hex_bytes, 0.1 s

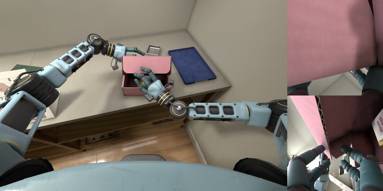R -16 387 342, -65 -1 76, 0 100 2, 32, tips 19 -28 131, 19 20 131, -19 19 131, -19 -19 131. L -30 427 491, 88 47 7, -46 80 39, 69, tips 19 42 131, 19 -43 131, -19 -43 131, -19 43 131. Base. Head 0 58. Camera 535, 0 85 53, 100 0 0

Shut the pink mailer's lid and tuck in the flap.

7F48177F376480288CB967FC80E8108008008008008008008007F280480C7F87FF7FC7F1822635800800800800800800800800800800800800800800800800800
